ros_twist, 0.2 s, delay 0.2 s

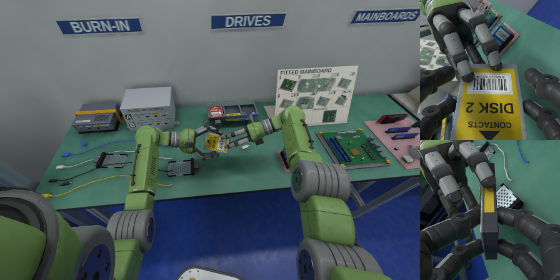R 586 42 1015, -25 87 -43, 75 -10 -66, 8, tips 18 -12 145, 18 12 146, -18 12 146, -18 -12 146. L 567 83 1017, 32 -90 -29, -65 2 -76, 67, tips 18 41 147, 18 -42 147, -18 -43 147, -18 43 147. Base. Camera 111 16 1582, 63 13 -76, 20 -98 0

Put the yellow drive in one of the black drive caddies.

right_twist: {linear: {x: 0.000, y: 0.000, z: 0.000}, angular: {x: 0.00, y: 0.00, z: 0.00}}
right_gripper: {position: 0.000}
right_thumb: {thumb_x: 0.000, thumb_y: 0.000, thumb_z: 0.000}
right_index: {index_x: 0.000, index_y: 0.000, index_z: 0.000}
right_middle: {middle_x: 0.000, middle_y: 0.000, middle_z: 0.000}
right_ring: {ring_x: 0.000, ring_y: 0.000, ring_z: 0.000}
left_twist: {linear: {x: 0.000, y: 0.000, z: 0.000}, angular: {x: 0.00, y: 0.00, z: 0.00}}
left_gripper: {position: 0.000}
left_thumb: {thumb_x: 0.000, thumb_y: 0.039, thumb_z: 0.008}
left_index: {index_x: 0.000, index_y: -0.062, index_z: 0.017}
left_middle: {middle_x: 0.000, middle_y: -0.059, middle_z: 0.014}
left_ring: {ring_x: 0.000, ring_y: 0.059, ring_z: 0.014}
cmd_vel: {linear: {x: 0.000, y: 0.000}, angular: {z: 0.00}}
